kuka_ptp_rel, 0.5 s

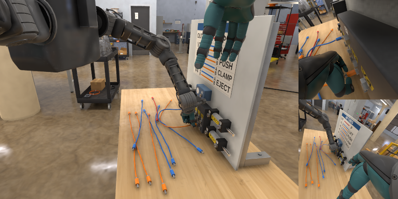R joints 107 62 -94 95 -53 75 148, 512 -244 513, -17 7 -98, 39 92 0, 96, tips 15 -12 123, 21 106 124, 4 106 125, -13 107 122. L joints 65 38 -113 80 -128 75 1, 506 325 25, 33 -5 -94, 37 -91 18, 9, tips 17 -30 106, 18 -64 108, 7 -43 73, -10 -40 66. Torso joints 569. Base. Camera 478 -629 575, -22 90 -38, 97 24 0

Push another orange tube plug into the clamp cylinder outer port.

L: PTP_REL {A1 2.98, A2 8.99, A3 -0.35, A4 15.38, A5 -1.26, A6 5.75, A7 6.19}
L: GRIP(9.2)
